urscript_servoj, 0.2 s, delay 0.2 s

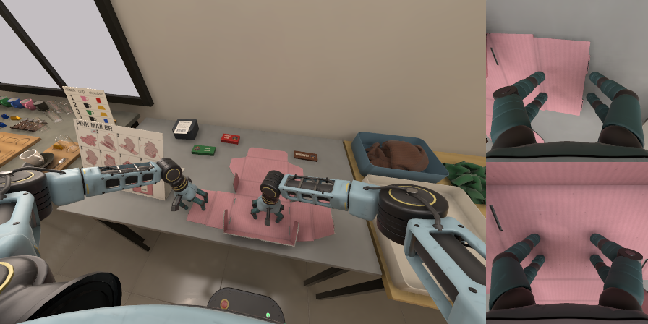R joints 70 13 -108 77 74 -65 -20, 439 -22 817, 0 0 -100, -2 100 0, 71, tips 19 -46 131, 19 41 131, -19 46 131, -19 -44 131. L joints 62 63 -95 97 83 -54 -55, 423 272 834, 1 -21 -98, -2 98 -21, 63, tips 19 40 131, 19 -39 131, -19 -39 131, -19 40 131. Torso joints 786. Base. Camera 126 16 1484, 65 12 -75, 19 -98 0
servoj([1.2239, 0.2241, -1.8835, 1.3424, 1.2995, -1.1289, -0.3529]) # right
rq_move(92) # right
set_thumb([0.019, -0.046, 0.131]) # right
set_index([0.019, 0.041, 0.131]) # right
set_middle([-0.019, 0.046, 0.131]) # right
set_ring([-0.019, -0.044, 0.131]) # right
servoj([1.0757, 1.0908, -1.6629, 1.6932, 1.4472, -0.9481, -0.9578]) # left
rq_move(111) # left
set_thumb([0.019, 0.040, 0.131]) # left
set_index([0.019, -0.039, 0.131]) # left
set_middle([-0.019, -0.039, 0.131]) # left
set_ring([-0.019, 0.040, 0.131]) # left
set_torso([0.786])
set_base([0.000, 0.000, 0.0000])

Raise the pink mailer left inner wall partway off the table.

servoj([1.2043, 0.2173, -1.8904, 1.3146, 1.2964, -1.1090, -0.3703]) # right
rq_move(75) # right
set_thumb([0.019, -0.048, 0.131]) # right
set_index([0.019, 0.048, 0.131]) # right
set_middle([-0.019, 0.047, 0.131]) # right
set_ring([-0.019, -0.048, 0.131]) # right
servoj([1.0653, 1.0522, -1.6646, 1.6552, 1.4463, -0.9404, -0.9648]) # left
rq_move(110) # left
set_index([0.019, -0.040, 0.131]) # left
set_middle([-0.019, -0.040, 0.131]) # left
set_ring([-0.019, 0.041, 0.131]) # left
set_torso([0.785])
set_base([0.000, 0.000, -0.0001])
